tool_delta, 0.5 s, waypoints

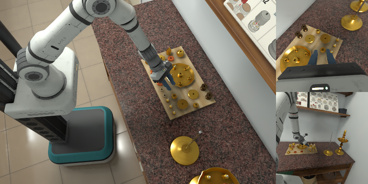R 148 954 515, 54 75 -39, -58 0 -81, 30. Base. Camera 1060, -2 89 45, 100 2 0

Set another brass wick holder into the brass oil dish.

R496544534498500503499 B500500500
